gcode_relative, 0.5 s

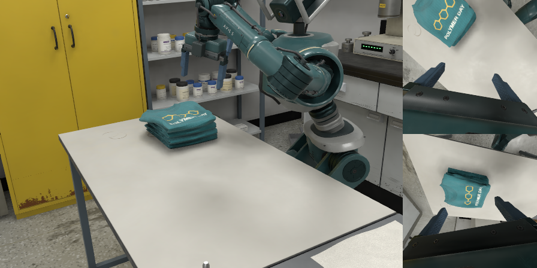R 326 -48 1079, 31 19 -93, -70 71 -9, 110. L 389 251 1068, 13 -19 -97, -78 59 -22, 110. Base. Camera 480 1415 1348, -6 -93 -36, -99 9 -5

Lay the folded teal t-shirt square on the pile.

T1 G91 G1 X-18.4 Y-44.8 Z12.0 A5.6 B0.4 C6.8 S110.0
T2 G91 G1 X-49.4 Y37.1 Z12.4 A2.8 B2.5 C9.2 S110.0
